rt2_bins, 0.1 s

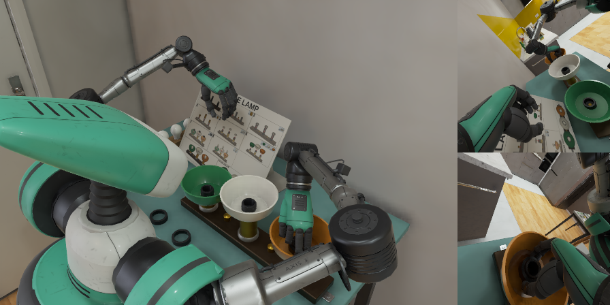R 419 -178 119, -1 0 -100, -79 -61 1, 51, tips 15 14 125, 24 79 126, 7 80 126, -10 41 66, -21 39 59. L 539 227 273, 3 -15 -99, -17 97 -15, 27, tips 15 -25 125, 21 -68 125, 4 -67 125, -13 -68 122, -27 -71 109. Base. Camera -137 -504 823, 57 59 -57, 71 -70 -1

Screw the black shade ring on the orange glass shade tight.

0 128 128 128 128 128 128 166 128 134 126 128 124 127 128 125 127 128 128 126 128 128 127 128 128 128 128 128 128 183 128 128 128 128 128 128 128 128 128 128 128 128 128 128 128 128 128 128
